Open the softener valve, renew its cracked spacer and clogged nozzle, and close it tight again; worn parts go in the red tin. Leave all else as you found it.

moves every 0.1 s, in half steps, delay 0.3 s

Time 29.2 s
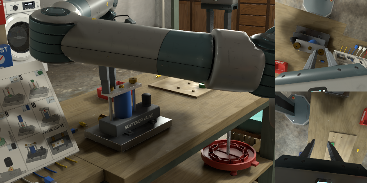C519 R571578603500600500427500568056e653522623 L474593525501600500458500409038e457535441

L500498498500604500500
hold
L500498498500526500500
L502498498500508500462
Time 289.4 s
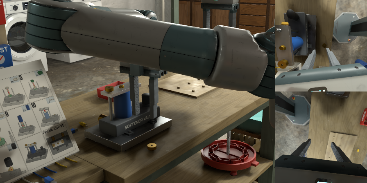C519 R571578602500600500427500568090e653523623 L501611508499600500588501453047e458529436

hold
hold
hold
L502514498
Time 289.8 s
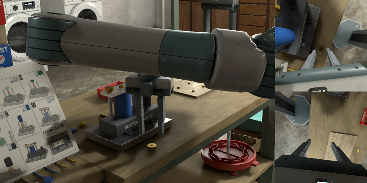C519 R571578602500600500427500568090e653523623 L504622506500600500596500471047e457536438

L500530498
L501548496
L501556496
L502550498
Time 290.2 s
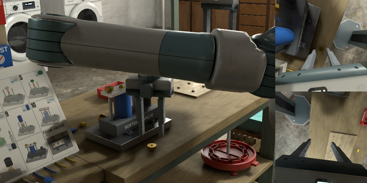C519 R571578602500600500427500568090e653523623 L505623506500600500596500471047e457536438

L502538498
L500522498
L500512498
L500504498e501498504
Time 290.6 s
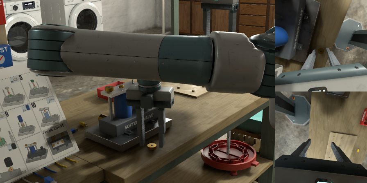C519 R571578602500600500427500568090e653523623 L505632506500600500596500471047e456542439

L500500498500500500460
L500498498500500500460
L502498498500500500460
hold
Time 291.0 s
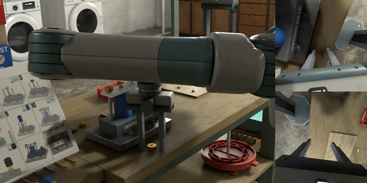C519 R571578602500600500427500568090e653523623 L505634506500600500596500471047e456544439

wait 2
L500478500500480500500
L500454502500456500500
L496422509500424500500
L494402519500402500500e509440504
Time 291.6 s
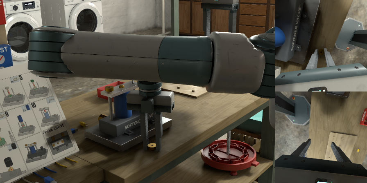C519 R571578602500600500427500568090e653523623 L505634505500600500596500472027e456543440

L490390531500386500500e512430510
L486386540500380500500e517424519
L485386548500378500500e518422522
L484386552500376500500
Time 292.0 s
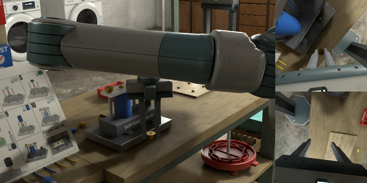C519 R571578602500600500427500568090e653523623 L504623507500600500599500511027e456538439

L483386556500376500500
L481388557500376500500
L481392559500376500500
L478398563500376500500e533426541
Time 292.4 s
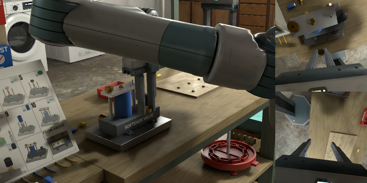C519 R571578602500600500427500568090e653523623 L501605515500600500572500569027e459526441

L476412575500376500500e535432551
L471430586500376500500e537440564
L468460596500378500500
L468488596500386502500
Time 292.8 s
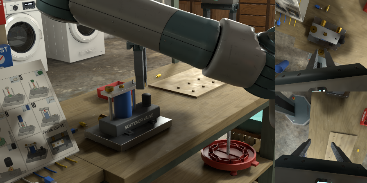C519 R571578602500600500427500568090e653522623 L498589525500600500514500599027e463515446

L474520572500414502500
L483538546502446502500
L492536519
hold
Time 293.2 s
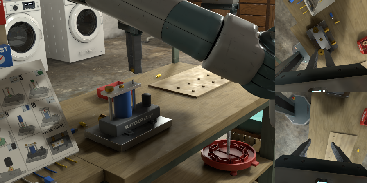C519 R572578602500600500427500568090e653522623 L494583539500600499452501587027e469507457

hold
hold
hold
hold
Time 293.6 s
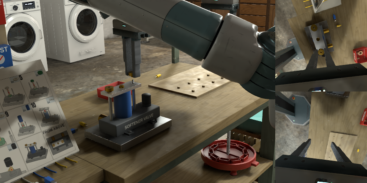C519 R571578602500600500427500568090e653522623 L492588544500600500438500578027e470508462

hold
L500506498
L500514498500500498500
L500518498
L500516498
hold
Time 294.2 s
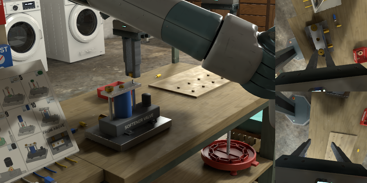C519 R572578602500600500427500568090e653522623 L492588544500600500438500578027e469508462

hold
L501500496
hold
hold
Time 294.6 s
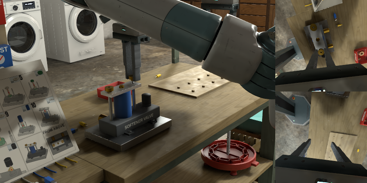C519 R571578602500600500427500568090e653522623 L492591544501600500438501578027e469510462

hold
L500504498
L500508498500502500500
L500508498500516500500
L500506498500538500500
L500502498500574500500
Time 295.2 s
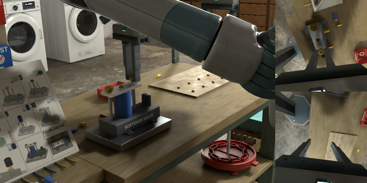C519 R572578602500600500427500568090e653522623 L492592544501600500438500578027e469510462

L500502498502608500500
L500502498502632500500e489532504
L500502498502646500500
L500502498500650500500
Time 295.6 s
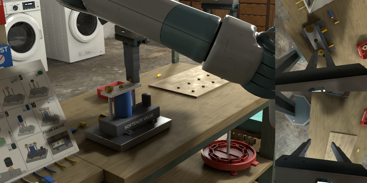C519 R572578602500600500427500568090e653522623 L492592544500600500457501590027e468512463

L500502498500652500500
L500502498502652500500
L500502498502652500500e489534502
L500502498502650500500
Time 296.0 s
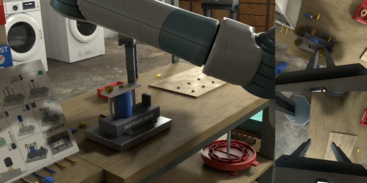C519 R572578602500600500427500568090e653523623 L492592544500600499531501595027e466516463

L500502498500650500500
L500502498500652500500
L500502498500652500500
L500502498500652500500e492528500
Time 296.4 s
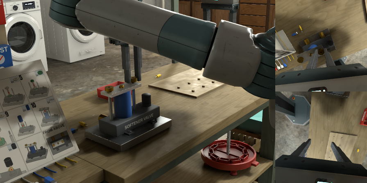C519 R572578602500600500427500568090e653523623 L492592544500600499590501543027e465521463

L500502498500652500500
L500502498500652500500
L500502498500652500500
L500502498500652500500
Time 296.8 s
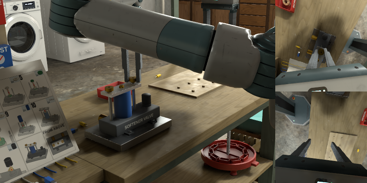C519 R571578602500600500427500568090e653523623 L492592544499600500594500465027e463526463

L500502498500652500500e495524503
L500502498500652500500
L502502498500652500500
L502502498500652500500
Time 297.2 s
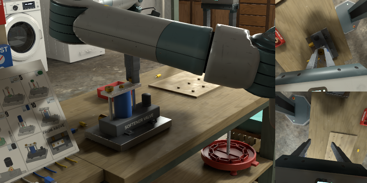C519 R572578602500600500427500568090e653523623 L492592544499600500539500408027e463529464

L502502498500652500500
L502502498500652500500e497522504
L502502498500652500500
L500502498500652500500
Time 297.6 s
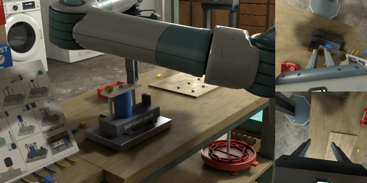C519 R572578602500600500427500568090e653522623 L492593544500600500460500408027e462533464

L501502496500644500500
L501500496500606500500
L501500496500562500500
L500500498500528500500
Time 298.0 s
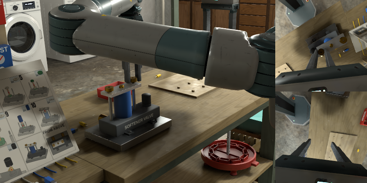C519 R572578602500600500427500568090e653523623 L492593544500600500406500465027e462536464

hold
hold
hold
L500502498500500500511
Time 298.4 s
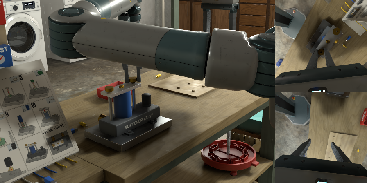C519 R572578602500600500427500568090e653523623 L492593544500600500400500500027e461538465

hold
hold
L503498496
L503498496500492500500
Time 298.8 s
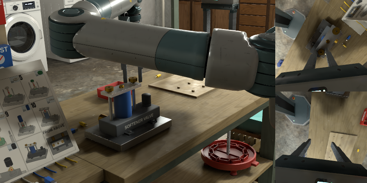C519 R572578602500600500427500568090e653523623 L492593544500600500400500501038e461538465

L503496496500456500500
L500498498500414500500e501486496
L500498498500380500500
L499498496500364500500
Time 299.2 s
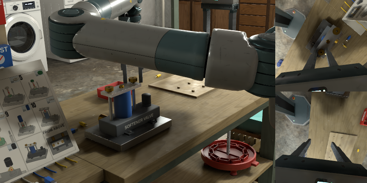C519 R572578602500600500427500568090e653523623 L492593544500600500400500499038e461538465

L501498496500358500500
L501498496500354500500
L500498498500354500500e504480501
L500498498500354500500
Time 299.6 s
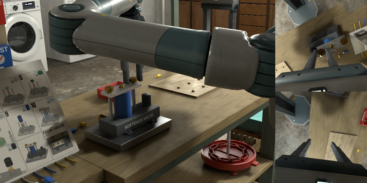C519 R572578602500600500427500568090e653522623 L492593544500600500418500442038e462535464

L500498498500354500500
L500498498500354500500
L500498498500354500500e504480499
L500498498502354500500
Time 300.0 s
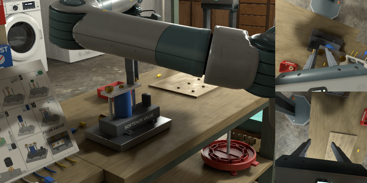C519 R571578602500600500427500568090e653522623 L492593544500600500483500402038e462533464

L500498498502354500500
L501498496500352500500
L501498496500352500500e504480499
L501498496500354500500
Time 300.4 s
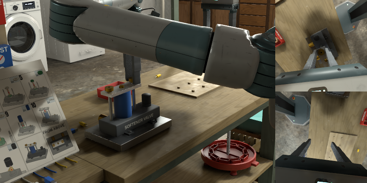C519 R572578602500600500427500568090e653523623 L492593544500600500557500418038e463529464

L500498498500354500500
L500498498500354500500e508474501
L502498498500354500500
L501498496500354500500
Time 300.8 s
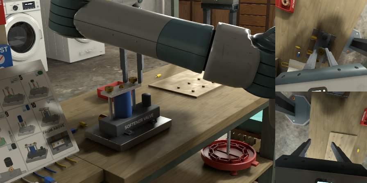C519 R571578602500600500427500568090e653523623 L492593544500600499598500483038e463526463

L500498498502354500500
L501498496500354500500e508474500
L500498498500354500500
L501498496500360500500
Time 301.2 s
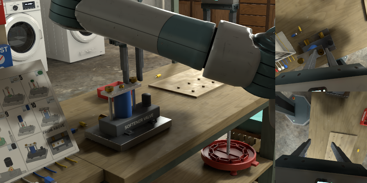C519 R572578602500600500427500568090e653523623 L492593544500600499582500557038e465522463

L500498498500396500500
hold
L500498498500474500500
L500498498500492500462
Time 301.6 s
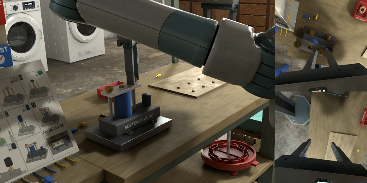C519 R572578602500600500427500568090e653522623 L492593544500600500519500598038e466517463

hold
hold
hold
hold
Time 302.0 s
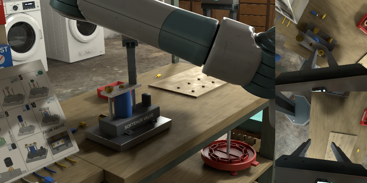C519 R571578602500600500427500568090e653523623 L492593544500600500501500600038e466516463

hold
L500498498500502500500
L500498498500516500500
L500500498502536500500
L500500498502572500500e495514503
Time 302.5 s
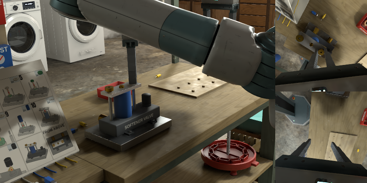C519 R571578602500600500427500568090e653523623 L492593544500600499501500600027e466516463

L500500498502604500500
L500500498500628500500
L500500498500640500500
L500500498502644500500
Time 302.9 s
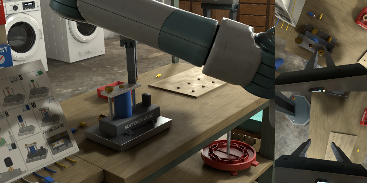C519 R571578602500600500427500568090e653522623 L492593544500600500517500599027e466517463

L500500498502644500500e491530502
L500500498502644500500
L500500498500644500500
L500500498500644500500
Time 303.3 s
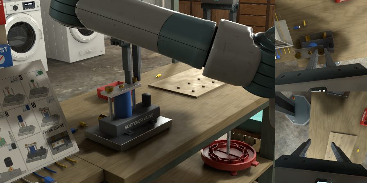C519 R571578602500600500427500568090e653522623 L492593544500600499577501564027e465521463

L500500498500646500500
L500500498500646500500e495524503
L500500498500646500500
L500500498500644500500
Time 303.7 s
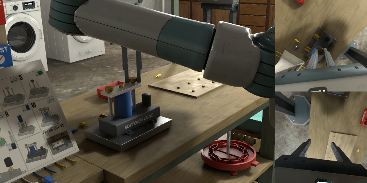C519 R572578602500600500427500568090e653522623 L492593544500600499600500492027e464525464

L500500498500644500500
L500500498500644500500
L500500498500646500500e497522506
L500500498500646500500
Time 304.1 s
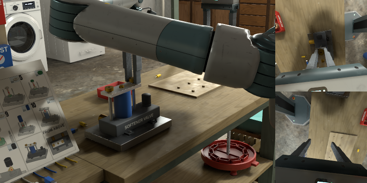C519 R572578602500600500427500568090e653523623 L492593544499600500565500424027e463529464

L500500498500646500500
L500498498500644500500
L500498498500644500500
L500498498500644500500e499518506
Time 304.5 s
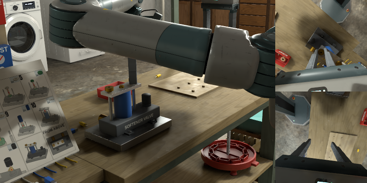C519 R572578602500600500427500568090e653522623 L492593544499600500493500400027e462532464

L500498498500646500500
L500498498500646500500
L500498498500638500500
L500498498500602500500
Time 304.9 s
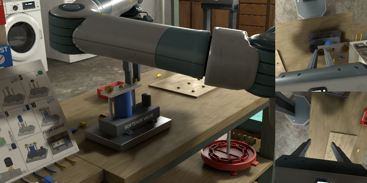C519 R571578602500600500427500568090e653523623 L492593544500600500425500433027e462535464

L500498498500560500500
hold
hold
hold
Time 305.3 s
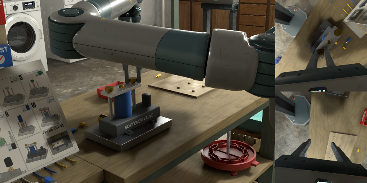C519 R571578602500600500427500568090e653523623 L492593544500600500400500500027e461538465

hold
L500498498500500500511
hold
hold
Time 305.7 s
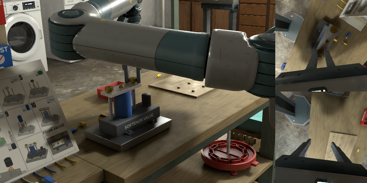C519 R572578602500600500427500568090e653523623 L492593544500600500401500511027e461539465

hold
L503498496500492500500
L503498496500456500500e502488500
L501498496500414500500
L501498496500380500500
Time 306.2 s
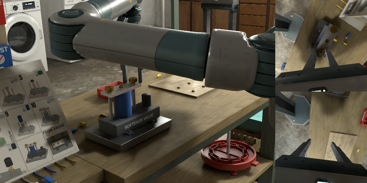C519 R571578602500600500427500568090e653523623 L492593544500600500401500511038e461539465

L501498496500364500500
L500498498500358500500
L500500498500354500500
L500500498500354500500e502482498
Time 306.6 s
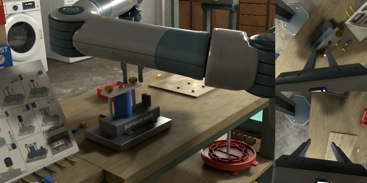C519 R572578602500600500427500568090e653523623 L492593544500600500403500477038e462536465

L500498498500354500500
L500496498502354500500
L501498496502354500500
L501498496500354500500e504480499
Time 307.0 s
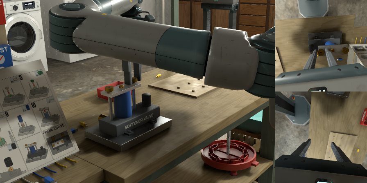C519 R571578602500600500427500568090e653523623 L492593544500600500446500416038e462534464

L501498496500354500500
L500498498500352498500
L500498498500352500500
L500498498500352500500e504478499
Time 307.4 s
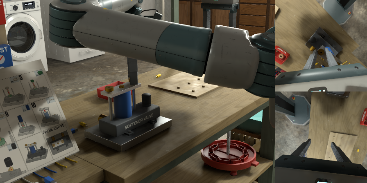C519 R572578602500600500427500568090e653522623 L492593544499600500521500402038e462531464

L500498498500354500500
L501498496502354500500
L501498496502354500500
L501498496500354500500e508474500
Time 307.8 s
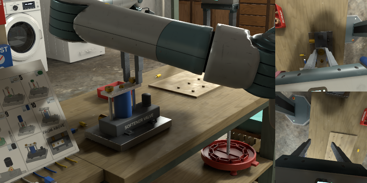C519 R572578602500600500427500568090e653523623 L492593544500600499584500446038e463528464

L500498498500354500500
L500498498500354500500
L502498498500354500500
L503498496500354500500
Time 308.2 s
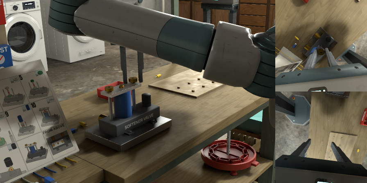C519 R572578602500600500427500568090e653522623 L492593544500600500598500522038e464524463

L501498496500354500500e510470502
L500498498500354500500
L500498498500354500500
L500498498500354500500
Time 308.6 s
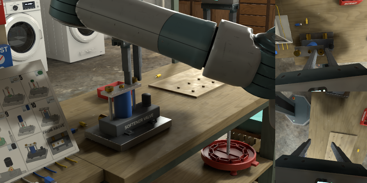C519 R572578602500600500427500568090e653523623 L492593544500600500554500584038e465520463

L500498498500360500500
L500498498500396500500e512476502
hold
hold
